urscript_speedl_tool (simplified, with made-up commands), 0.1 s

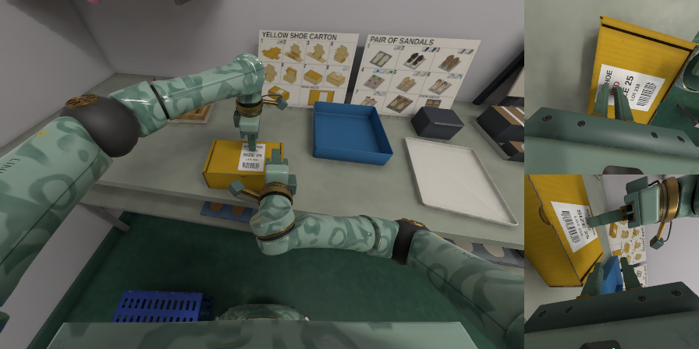R 35 350 323, 6 20 98, 0 -98 20, 32. L -30 392 423, 2 100 0, -6 0 -100, 12. Base. Head 0 52. Camera 495, 0 79 61, 100 0 0

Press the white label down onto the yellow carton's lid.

right: speedl(in_tool([-0.182, 0.048, 0.059, -0.03, 0.04, 0.01]), a=5)
right: rq_move(128)
left: speedl(in_tool([0.000, 0.088, 0.031, 0.00, 0.00, 0.00]), a=5)
left: rq_move(228)
set_base([0.000, 0.000, 0.00])
set_head([0.00, 0.00])
